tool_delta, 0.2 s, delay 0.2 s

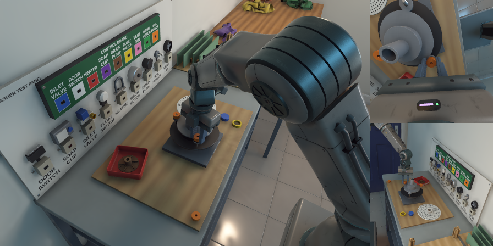R 63 566 534, 0 100 0, 74 0 -68, 24. Base. Camera 1527, 3 69 72, 100 -4 0

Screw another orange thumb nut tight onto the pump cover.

R500501501500500613476 B500500500
